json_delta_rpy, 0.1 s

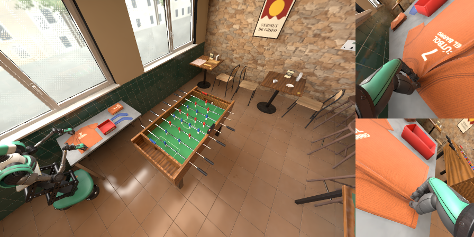R 488 -18 16, 1 0 -100, 100 1 1, 1, tips 15 34 124, 21 49 125, 3 50 125, -12 47 121, -28 88 110. L 479 388 16, 1 0 -100, -100 -1 -1, 1, tips 16 -35 125, 21 -50 126, 9 -51 125, -12 -48 122, -28 -49 109. Base. Camera 780 -1572 1436, 48 47 -74, 65 -76 -6

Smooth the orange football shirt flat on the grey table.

{"right": {"position": {"x": 1.1, "y": -0.5, "z": 4.2}, "grip": 0.00, "index": {"index_x": -1.0, "index_y": -0.5, "index_z": -0.8}}, "left": {"position": {"x": 1.1, "y": 0.4, "z": 4.1}, "rotation": {"roll": 0.2, "pitch": 0.1, "yaw": -0.2}, "grip": 0.00}}
